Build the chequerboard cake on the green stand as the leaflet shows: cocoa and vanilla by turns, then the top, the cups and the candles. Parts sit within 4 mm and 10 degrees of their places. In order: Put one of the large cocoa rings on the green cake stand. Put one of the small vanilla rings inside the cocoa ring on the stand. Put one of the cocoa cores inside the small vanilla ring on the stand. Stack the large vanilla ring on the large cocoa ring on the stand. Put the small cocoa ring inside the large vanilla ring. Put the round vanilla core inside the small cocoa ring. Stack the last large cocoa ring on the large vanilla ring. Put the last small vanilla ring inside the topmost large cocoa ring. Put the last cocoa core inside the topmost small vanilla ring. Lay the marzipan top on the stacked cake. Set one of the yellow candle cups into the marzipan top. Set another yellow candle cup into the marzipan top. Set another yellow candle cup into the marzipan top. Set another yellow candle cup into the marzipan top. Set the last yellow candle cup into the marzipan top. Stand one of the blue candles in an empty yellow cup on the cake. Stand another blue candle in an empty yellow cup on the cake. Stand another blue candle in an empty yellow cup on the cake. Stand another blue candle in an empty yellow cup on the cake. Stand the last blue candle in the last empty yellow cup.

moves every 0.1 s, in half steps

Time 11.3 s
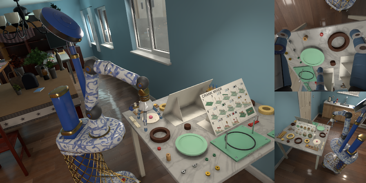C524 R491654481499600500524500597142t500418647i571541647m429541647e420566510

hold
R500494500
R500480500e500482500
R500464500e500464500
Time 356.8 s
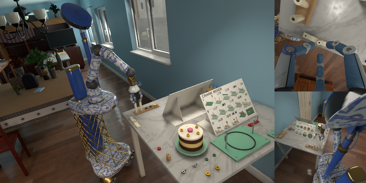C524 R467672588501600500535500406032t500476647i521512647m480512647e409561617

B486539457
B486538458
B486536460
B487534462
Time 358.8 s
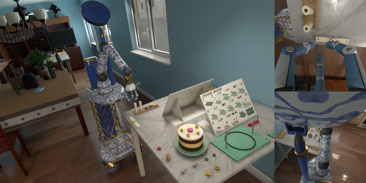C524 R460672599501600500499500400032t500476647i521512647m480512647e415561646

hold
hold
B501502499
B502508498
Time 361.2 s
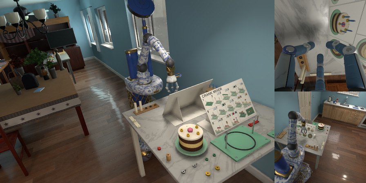C524 R551673613500600500483500401032t500476647i521512647m480512647e512561667

B506520496
B504511498
hold
hold
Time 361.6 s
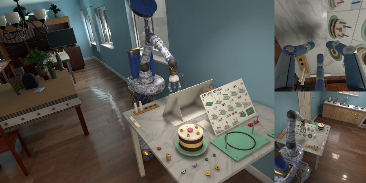C524 R554673613500600500483500401032t500476647i521512647m480512647e518561667

hold
hold
hold
hold
R519504513
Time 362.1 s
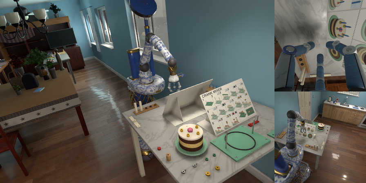C524 R554672613500600500483500401032t500476647i521512647m480512647e518561667

R539510526
R558514541500498500500
R573518550
R583520558500498500500
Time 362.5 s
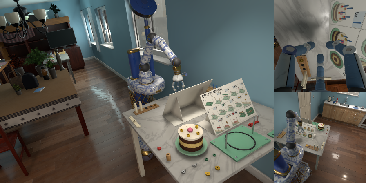C524 R566676621500600500484500401032t500476647i521512647m480512647e523563669

R587520559500496500500
R587520559
R589520559500498498500
R589522561500496498500
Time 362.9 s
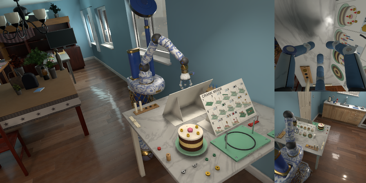C524 R585680634500600499486499401032t500476647i521512647m480512647e533566671

R587522561
R587522561502498500500
R587522561502498500500
R587520559500496498500
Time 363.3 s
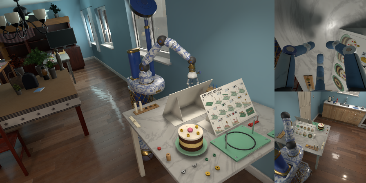C524 R604685648499600500488500401032t500476647i521512647m480512647e545573675

R587520559
R587520559500498498500
R587522559500496498500
R585522560
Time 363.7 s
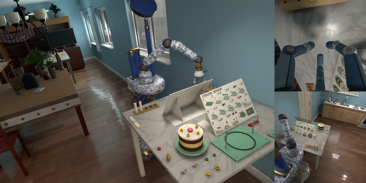C524 R623690661499600500490500400032t500476647i521512647m480512647e557583680

R585522560500498498500
R581526554500498498500
R571532546500496498500
R550534531
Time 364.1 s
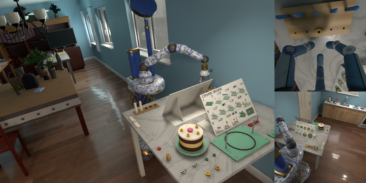C524 R640696674499600500492500400032t500476647i521512647m480512647e568597685

R529532518
R510518507
hold
R500500498
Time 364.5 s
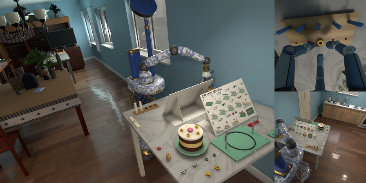C524 R644700677500600500493500400032t500476647i521512647m480512647e571603687

hold
hold
R502510500
R502524502
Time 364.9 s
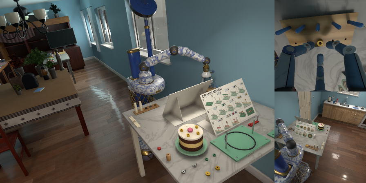C524 R644701677500600500493500400032t500476647i521512647m480512647e571603686

R502534502
R500536500
R500526498
R500512500
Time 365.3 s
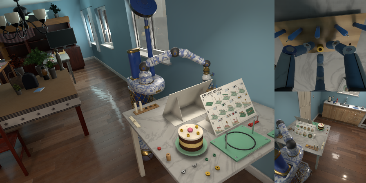C524 R645708677500600500493500400032t500476647i521512647m480512647e573608686

hold
R498500500
hold
hold
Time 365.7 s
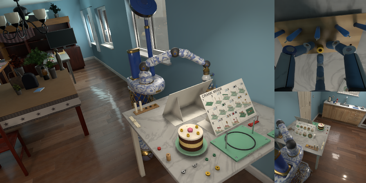C524 R644708677500600500493500400032t500476647i521512647m480512647e573608686

Rt500503500i496498500m503499500
Rt500509500i492495500m508496500
Rt500505500i496497499m504498500
Rt500505498i493496497m506496497
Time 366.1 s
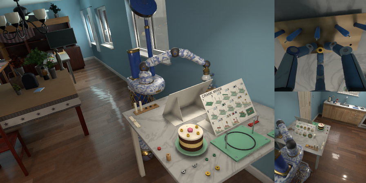C524 R644708677500600500493500400020t500483647i516509647m485509647e573608686

Rt500502500i497498500m502498500
Rt500504500i496498500m504498500
Ri500500501m502499501
Rt500500499i499499499m501500499
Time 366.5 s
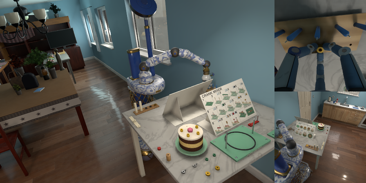C524 R644708677500600500493500400015t500485647i514508647m487508647e573608686

Rt500503498i494497497m505497497
Rt500506497i490494495m509495495
R500496500t500508496i489494494m510494494
R498480498
